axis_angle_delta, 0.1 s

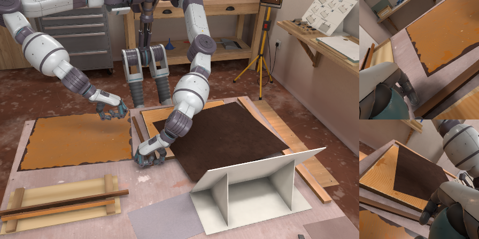R 516 -363 874, 4 7 -100, 37 93 8, 11, tips 24 36 133, 26 81 135, 9 54 93. L 748 -280 761, 1 0 -100, 23 97 0, 12, tips 24 -35 133, 26 -81 135, 9 -54 93. Base. Camera 1664 -587 1678, -74 35 -57, 42 91 2

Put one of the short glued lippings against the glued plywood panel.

right position: 0.0 0.0 0.0; gripper: 1.1; thumb: 0.0 0.0 0.0; index: 0.0 0.0 0.0; middle: 0.0 0.0 0.0
left position: -0.1 -0.7 -0.1; rotation: -0.99 0.12 0.01 0.7; gripper: 1.2; thumb: 0.0 0.0 0.0; index: 0.0 0.0 0.0; middle: 0.0 0.0 0.0
base: 0.0 0.0 0.0
